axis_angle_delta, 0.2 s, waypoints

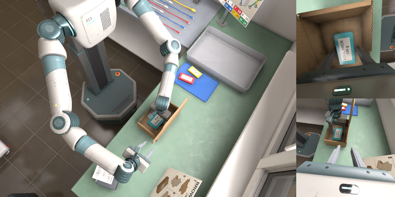R 742 -269 1031, -6 68 -73, 100 7 -1, 45. L 646 -52 845, 0 0 -100, -100 -4 0, 86. Base. Camera 851 -450 2123, -25 32 -91, 74 67 4

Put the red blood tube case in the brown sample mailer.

right position: 0.0 0.0 0.0
left position: 0.0 0.1 3.8
base: 0.0 0.0 0.0
